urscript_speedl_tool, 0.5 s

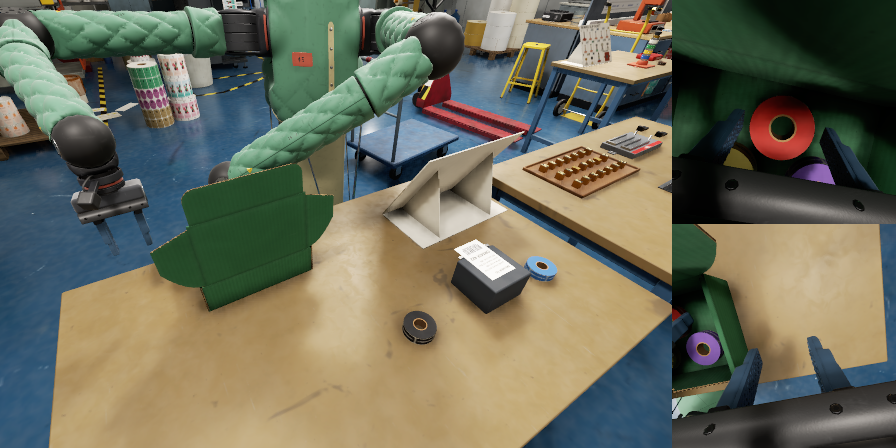R -409 452 502, 9 98 -15, -86 0 -51, 50. L -190 574 564, 18 94 -29, -86 0 -51, 82. Base. Camera 611, 1 62 79, 100 -1 0

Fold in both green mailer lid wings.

speedl(in_tool([0.058, 0.008, -0.052, 0.38, 0.23, -0.70]), a=5) # right
rq_move(140) # right
speedl(in_tool([0.072, -0.070, -0.208, -0.13, -0.06, 0.46]), a=5) # left
rq_move(82) # left
set_base([0.000, 0.000, 0.002])
